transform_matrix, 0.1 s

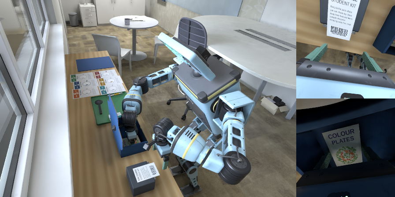R 556 47 15, 0 0 -100, 0 -100 0, 90. L 467 268 116, 0 0 -100, 0 -100 0, 110. Base. Camera 760 774 899, -31 -74 -59, -93 36 5
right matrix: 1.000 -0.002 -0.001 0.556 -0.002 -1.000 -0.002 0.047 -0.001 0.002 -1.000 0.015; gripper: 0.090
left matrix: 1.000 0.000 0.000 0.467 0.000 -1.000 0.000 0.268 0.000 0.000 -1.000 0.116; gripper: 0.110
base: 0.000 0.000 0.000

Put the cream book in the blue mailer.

right matrix: 1.000 -0.001 0.000 0.556 -0.001 -1.000 -0.003 0.047 0.000 0.003 -1.000 0.015; gripper: 0.100
